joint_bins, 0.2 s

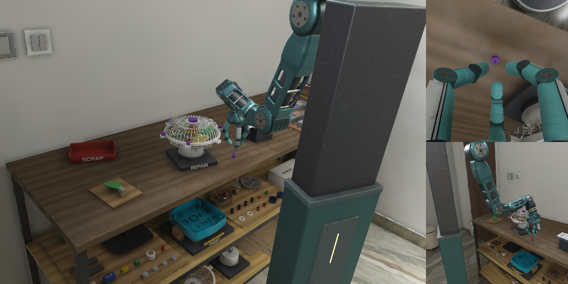R joints -8 11 89 -40 -97 -98, 453 -17 889, 0 0 -100, -17 99 0, 28, tips 0 -22 153, 19 11 152, -19 11 153. Torso joints 804. Base. Camera -706 627 1530, 81 -38 -44, -39 -92 7

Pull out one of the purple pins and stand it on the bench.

128 127 123 128 132 131 48 128 128 128 128 128 128 128 128 128 128 128 128 128
